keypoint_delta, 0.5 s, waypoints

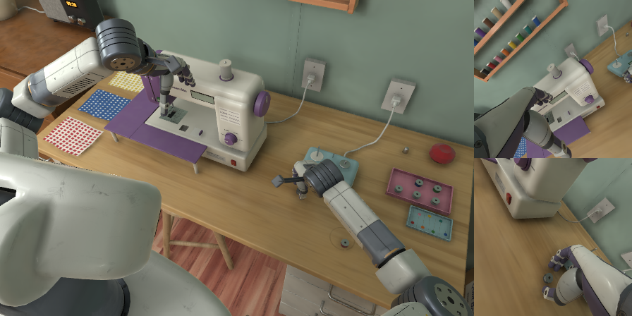R 147 822 541, 0 100 0, -5 0 100, 38, tips 15 21 125, 24 73 125, 6 74 126, -10 40 66, -21 39 60. L -169 521 618, 0 100 0, -45 0 -89, 96, tips 15 12 123, 21 -106 124, 4 -106 125, -13 -107 122, -28 -104 102. Camera 1604, -4 78 63, 100 5 0

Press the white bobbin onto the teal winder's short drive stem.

R500508499499501505499501496t500500500i500500500m500499499r500500500l501500499 L500500500
